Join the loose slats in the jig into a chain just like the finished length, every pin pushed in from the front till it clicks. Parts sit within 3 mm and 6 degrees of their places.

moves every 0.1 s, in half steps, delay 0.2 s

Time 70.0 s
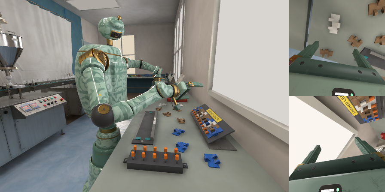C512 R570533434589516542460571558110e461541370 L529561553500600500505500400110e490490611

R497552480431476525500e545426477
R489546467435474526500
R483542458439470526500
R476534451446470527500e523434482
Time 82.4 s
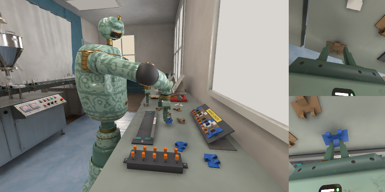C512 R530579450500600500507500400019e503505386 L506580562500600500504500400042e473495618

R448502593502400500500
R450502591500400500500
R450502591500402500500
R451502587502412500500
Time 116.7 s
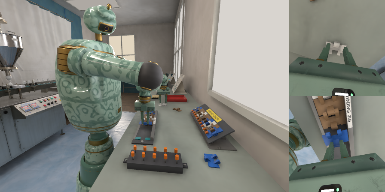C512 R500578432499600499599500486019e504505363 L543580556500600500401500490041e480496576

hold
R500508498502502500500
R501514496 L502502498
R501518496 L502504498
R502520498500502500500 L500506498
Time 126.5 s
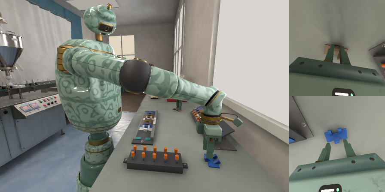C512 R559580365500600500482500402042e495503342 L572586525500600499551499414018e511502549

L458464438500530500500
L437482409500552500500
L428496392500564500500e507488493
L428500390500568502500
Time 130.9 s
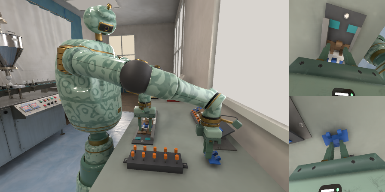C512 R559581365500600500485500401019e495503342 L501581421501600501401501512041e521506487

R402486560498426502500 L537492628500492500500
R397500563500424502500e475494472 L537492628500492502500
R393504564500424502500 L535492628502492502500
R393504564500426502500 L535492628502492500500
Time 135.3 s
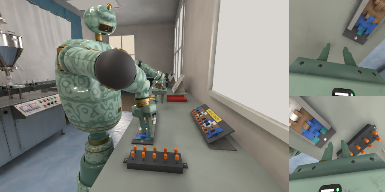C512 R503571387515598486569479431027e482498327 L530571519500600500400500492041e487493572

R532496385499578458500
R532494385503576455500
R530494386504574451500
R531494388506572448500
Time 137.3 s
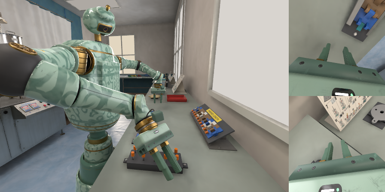C512 R518567326548571448426500432027e442497312 L526571524500600500400500492041e484493576

B471534499
L498502500 B469537499
B468538500
B468537500
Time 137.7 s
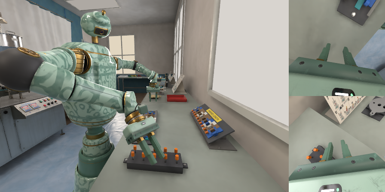C512 R508567341548571448426500432027e433497326 L517571539500600500400500492041e476493590

B469536500
B472533499
B475529499
B479524500
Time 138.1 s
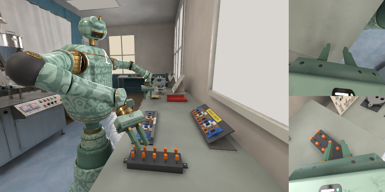C512 R496567358548571448426500432027e422497343 L506571556500600500400500492041e464493607

B484519500
B490513500
B495506500
hold
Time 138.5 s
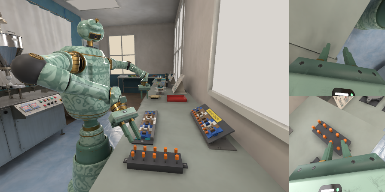C512 R489567369548571447426500433027e414497355 L499571566500600500400500492041e457493619

hold
hold
hold
R502522498
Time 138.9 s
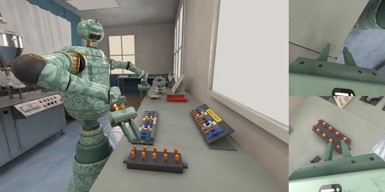C512 R489567369547571448426500433027e413497357 L499571567500600500400500492041e456493620

R505542493
R503536495
hold
hold
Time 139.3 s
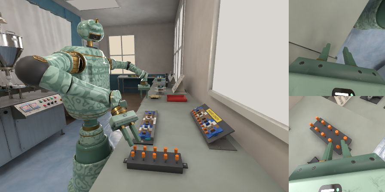C512 R490572368547571448426499433027e414499357 L499571567500600500400500492041e456493620

hold
hold
R500504498 L500496500
R500504500e505490503 L500486500e490506502
Re509482507 L498476500e486504502
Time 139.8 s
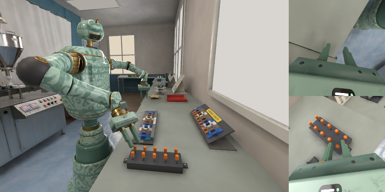C512 R490572369547571448426500433027e415499357 L499571567500600500400500492041e456493620

Re511476506 L496472501e488494500
Re511478506 L498470498e490488500
R500502500e509478507 L500470500e492488499
Re507482507 L500476500e492492499
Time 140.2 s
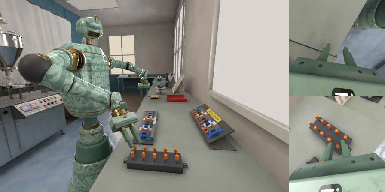C512 R490573369547571447426500433027e416496358 L498566567500600500400500492041e454493621

R498500500 L500486500e494498499
Le496506499
R500502500
hold
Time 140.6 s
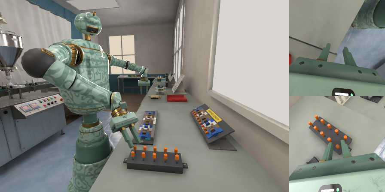C512 R490572368547571447426499433027e418493360 L499560567500600500400500492041e452491620

hold
hold
R493504505502500498500
R489510510
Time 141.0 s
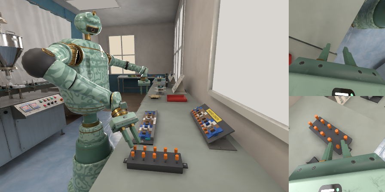C512 R490573368547571448426499433027e418493360 L499560567500600500400500492041e452492620

R491516507
R496520503
R498516500
R498512500500500500473
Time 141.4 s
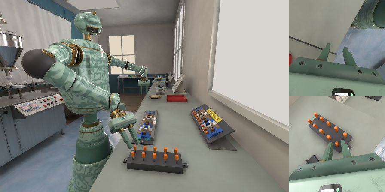C512 R488575370548571448426501433027e418494360 L499560567500600500400500492041e452492620

hold
hold
hold
R500500502
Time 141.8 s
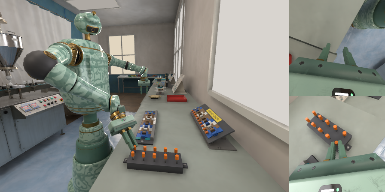C512 R488576370548570448426501433011e419495360 L499560567500600500400500492041e452492620

R500488500
R500474500
R500454500
R499440504
R498432529505506495500
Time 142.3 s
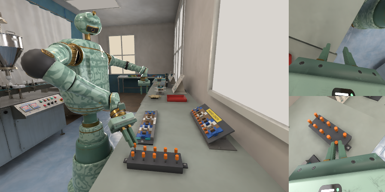C512 R488573370548571448426501433011e418493360 L499560567500600500400500492041e452492620

R499436559512514488500
R500464591526526476500e536504510
R500494613539538465500e558522521
R499512624547544462500e566538530
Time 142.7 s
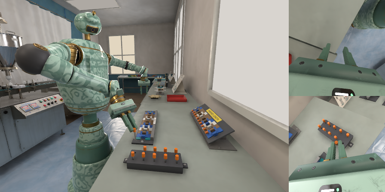C512 R488559378549571449422510438011e415490359 L499560567500600500400500492041e452492620

R498518626549544462500e567550538
R497518624551544464500e566554546
R497516624551546466500
R500516626554546467500
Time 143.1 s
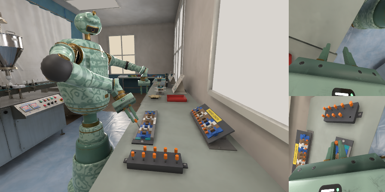C512 R488561404554572457416547473011e428497364 L499560567500600500400500492041e452492620

R497516624554546467500
R497516624554546469500
R497516624554546471500e530580584
R497516622554544473500
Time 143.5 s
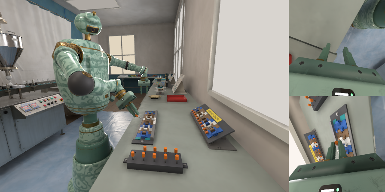C512 R488564430559573465430568522011e440512377 L499560567500600500400500492041e452492620

R497514624557544475500
R497514624557546477500e498576600
R497514624557546477500e492566603
R497516624557544479500e488554601
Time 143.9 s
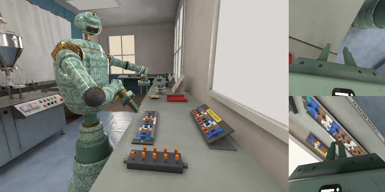C512 R488567456563573474457561567011e444529396 L499560567500600500400500492041e452492620

R497516624560544480500e485544600
R499516624560544480500e485534600
R501520619558542483500e489522595
R505540607547532489500e498506579
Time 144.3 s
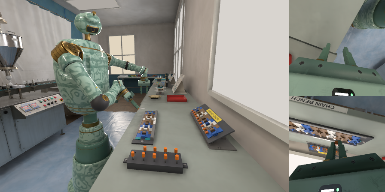C512 R488570482567572482492531595011e442541419 L499560567500600500400500492041e452492620

R510558588533520493500e506496562
R514560550517508495500e509492533
R513548516e511492508
R508528499
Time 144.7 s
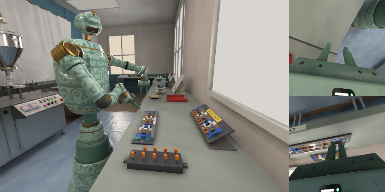C512 R489578503569571488515502599011e440544437 L499560567500600500400500492041e452492620

hold
hold
hold
R508502499
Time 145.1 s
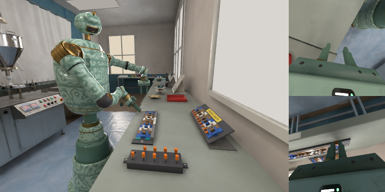C512 R491583503570571490514500599011e442543438 L499560567500600500400500492041e452492620

R514502498498500498500
R518502499
R516502499
R516502497
R516502497
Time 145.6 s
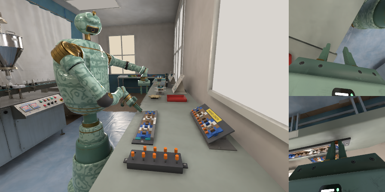C512 R493583503570570489514501599011e443542438 L499560567500600500400500492041e452492620

R518502497
R520502497
R519502495
R517502495
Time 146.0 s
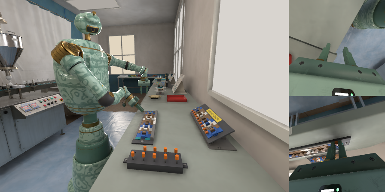C512 R497583503570571489514501599011e445541438 L499560567500600500400500492041e452492620

R514502496
R508502497
hold
hold
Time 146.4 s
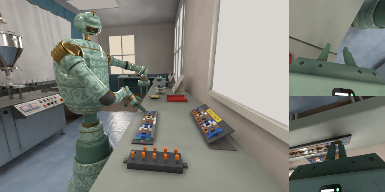C512 R500583502570571489514501599011e446540438 L498560567500600500400500492041e452492620

R506504497500500500516
Re508494499
hold
hold
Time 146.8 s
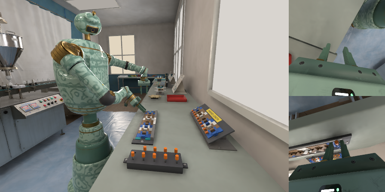C512 R500583502570571489514501599027e446540438 L499560567500600500400500492041e452492620

R493484497
R489454494498498500500
R485438470488492502500e500502474
R483440434472480504500e504496447
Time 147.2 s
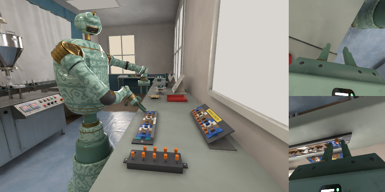C512 R500581501570571489514501599027e447539437 L499560567500600500400500492041e452492620

R486458401457470509500e506490420
R490480384449464512500e508480408
R493494378446462515500e508470399
R492500376444460517500e506460398
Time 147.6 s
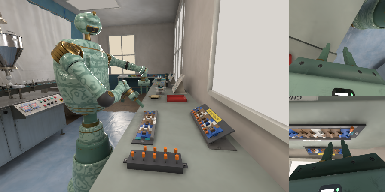C512 R497570487568572485497523597027e447539427 L499560567500600500400500492041e452492620

R492500374444460519500e504450398
R492500376446460519500e500442399
R492500376447460521500e495436404
R490500376447458523500e489432407
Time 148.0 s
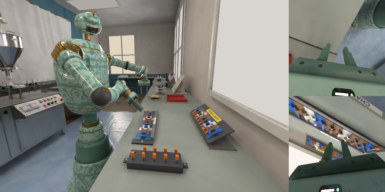C512 R495569461565572477466555576027e448531405 L499560567500600500400500492041e452492620

R490500376447458525500e482428412
R490500376447460525500e473428417
R492498376449460526500
R491498378452460528500
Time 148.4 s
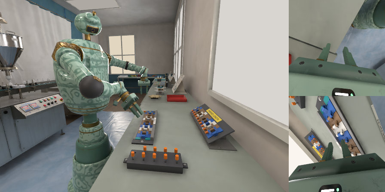C512 R493568436561573469438569538027e446517386 L499560567500600500400500492041e452493620

R491500378452460530500
R491500378452460530500
R493498378452460530500
R491496378452460532500e442446456
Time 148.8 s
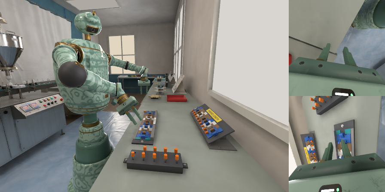C512 R491567410557573461420559493027e437503371 L499560567500600500400500492041e452492620

R491498378455458534500e442450465
R491498380455460536500
R491500382459462535500
R492504384465466532500
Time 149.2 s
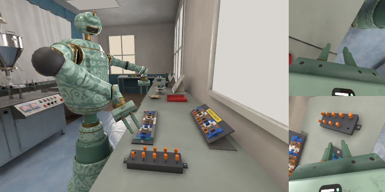C512 R489567384552572454417531454027e424492362 L499560567500600500400500492041e452492620

R493512402473476522500
R494522436486488512500
R497522468495496505500
hold
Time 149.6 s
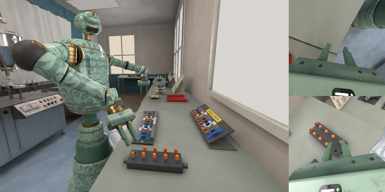C512 R487568362548571448425502433027e413487358 L499560567500600500400500492041e452492620

R500504500
hold
hold
R500516500
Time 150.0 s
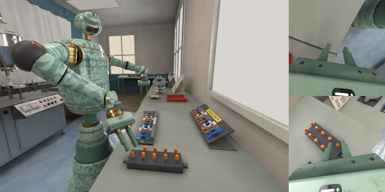C512 R487570360548571448426500433027e413488358 L499560567500600500400500492041e452492620

R498530500
R498532500
R498526502
R500518502
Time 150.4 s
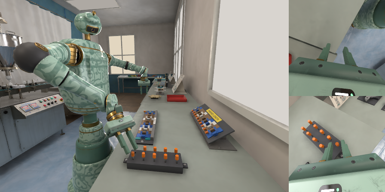C512 R487574360548571448426500433027e414489358 L499560567500600500400500492041e452492620

R500512500500500500473
hold
hold
hold
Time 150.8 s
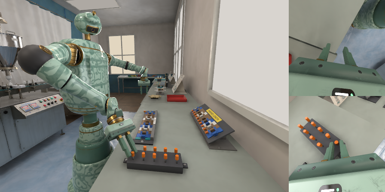C512 R487577360548571448426500433011e416491359 L499560567500600500400500492041e452492620

R500500500
R500488500
R500472500
R498454500
R499442504
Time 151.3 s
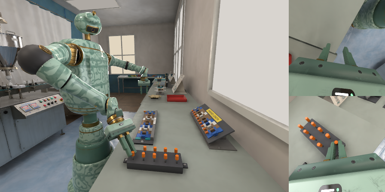C512 R487576360548571448426500433011e416490359 L499560567500600500400500492041e452492620

R498434529505504495500
R499434559514512488500e493482497
R500462591526526476500e525494504
R502494615539538465500e553514514
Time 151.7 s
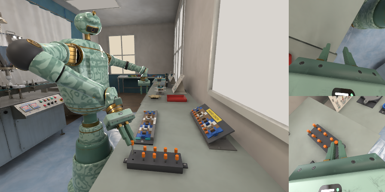C512 R487564362548571448425502434011e410486357 L499560567500600500400500492041e452492620

R502514625547544462500e566526520
R500518626549544462500e569534526
R498516626551544464500e570540533
R498516626551546466500e571550541
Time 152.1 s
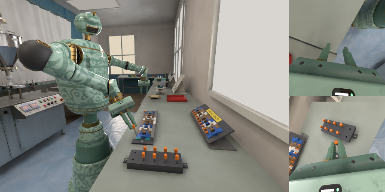C512 R487560384552572454416534458011e419488359 L499560567500600500400500492041e452492620

R500516626552546468500e568558548
R500516626554546467500e563564555
R499516624554546469500e556570562
R499516624554546471500e547576569
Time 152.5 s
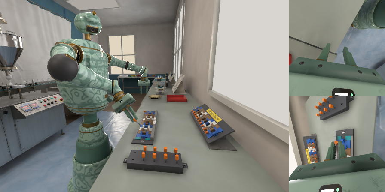C512 R487563410557573462422563502011e434498368 L499560567500600500400500492041e452492620

R499514624556544473500e536578575
R497514624556544473500e525580581
R497514624557546475500e514584589
R499514622557546477500e505580594
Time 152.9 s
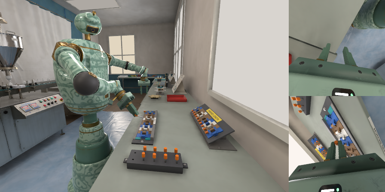C512 R488566436562573470445567550011e444514382 L499560567500600500400500492041e452492620

R499514624559544478500e495576596
R499514624560544480500e489568599
R499516624560544482500e487556599
R501520619558542485500e487542597
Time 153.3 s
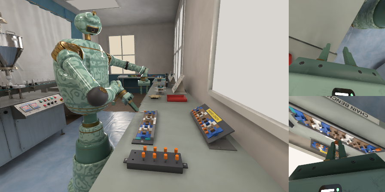C512 R488568463566572479479545587011e446531403 L499560567500600500400500492041e452492620

R505540609547532489500e495526586
R512556587531520491500e503508568
R514558550515508496500e508498537
R511548517e510494511
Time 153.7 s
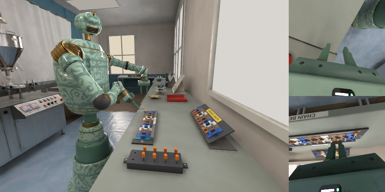C512 R488573487569571487510509599011e443541423 L499560567500600500400500492041e452492620

R506530499502498500500
R503512495
hold
hold
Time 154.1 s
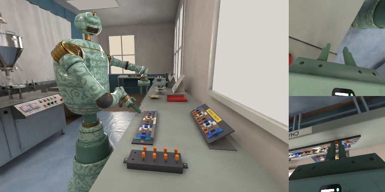C512 R491583494570571489514501599011e445541429 L499560567500600500400500492041e452492620

R504504497
R510506496
R514504496
R516502497
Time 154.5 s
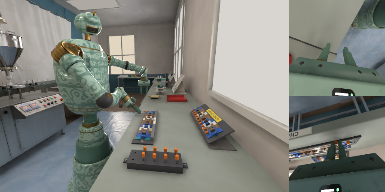C512 R491583494570571489514501599011e445541428 L499560567500600500400500492041e452492620

R516502497
R516502499
R518500497
R520500497
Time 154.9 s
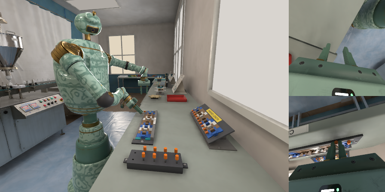C512 R494583493570571489514501599011e446539428 L499560567500600500400500492041e452492620

R519502495
R517504495
R515504496
hold
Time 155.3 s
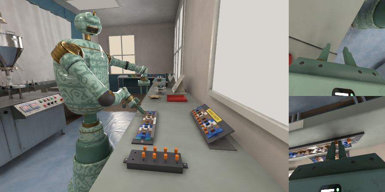C512 R498583493570571489514501599011e448538428 L498560567500600500400500492041e452492620

hold
R506502497500502500516
hold
hold
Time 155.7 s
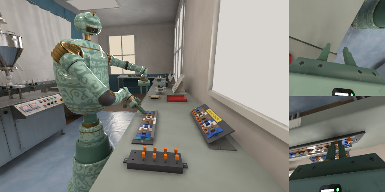C512 R499583492570571489514501599011e449538428 L498560567500600500400500492041e452492620

hold
R495484497498498498500e505494495
R491450491496498499500e504494489
R488434465482488503500e505490469
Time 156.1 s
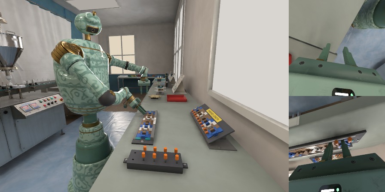C512 R500583492569571489515501599027e449538428 L499560567500600500400500492041e452492620

R490442425463472510500e510478438
R495462391446460515500e514462413
R498482375436454516500e517448402
R500496372434452519500e513438403
